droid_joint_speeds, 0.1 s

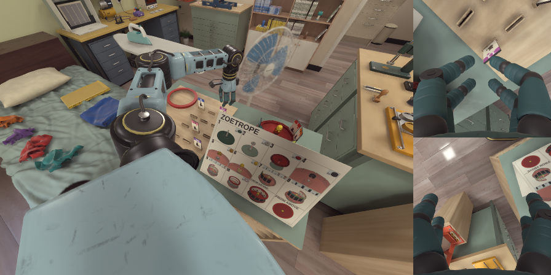R joints 128 54 -106 110 -65 97 144, 418 -215 355, 0 0 -100, 0 100 0, 112, tips 19 -66 131, 19 66 131, -19 66 131, -19 -66 131. L joints 75 75 -79 79 -93 85 76, 475 500 152, 1 -1 -100, 30 95 -1, 18, tips 18 17 131, 19 -17 131, -19 -17 131, -19 17 131. Torso joints 753. Base. Head 59 54. Camera 92 64 623, 30 50 -81, 85 -52 0

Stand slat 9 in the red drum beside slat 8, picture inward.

[0.00, 0.00, 0.00, 0.00, 0.00, 0.00, 0.00, 0.00, 0.000, 0.000, 0.000, 0.000, 0.000, 0.000, 0.000, 0.000, 0.000, 0.000, 0.000, 0.000, -0.10, 0.17, 0.01, -0.20, 0.01, -0.14, -1.10, 0.84, 0.000, 0.000, 0.000, 0.000, 0.000, 0.000, 0.000, 0.000, 0.000, 0.000, 0.000, 0.000, 0.000, 0.000, 0.000, 0.00, 0.00, 0.00]
